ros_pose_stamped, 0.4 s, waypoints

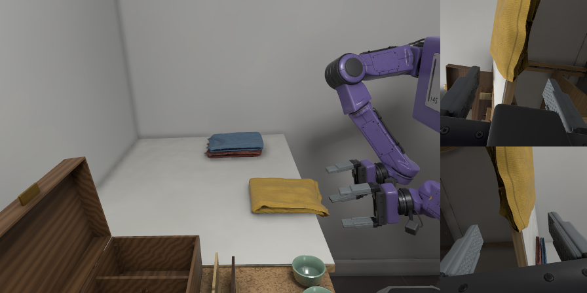R 389 -47 805, 98 9 -16, 16 0 99, 88. L 391 83 805, 98 -11 -16, -16 0 -99, 88. Base. Camera 665 847 1289, 6 -93 -36, -100 -4 -5
right_pose: {position: {x: 0.3893, y: -0.0465, z: 0.8050}, orientation: {x: 0.519, y: 0.559, z: 0.481, w: 0.433}}
right_gripper: {position: 0.0880}
left_pose: {position: {x: 0.3906, y: 0.0829, z: 0.8046}, orientation: {x: -0.513, y: 0.563, z: -0.486, w: 0.429}}
left_gripper: {position: 0.0881}
base: {forward: 0.0000, left: 0.0000, turn_left: 0.000}

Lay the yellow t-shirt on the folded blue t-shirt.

right_pose: {position: {x: 0.4545, y: -0.0477, z: 0.7981}, orientation: {x: 0.511, y: 0.555, z: 0.489, w: 0.438}}
left_pose: {position: {x: 0.4559, y: 0.0792, z: 0.7987}, orientation: {x: -0.505, y: 0.561, z: -0.492, w: 0.434}}
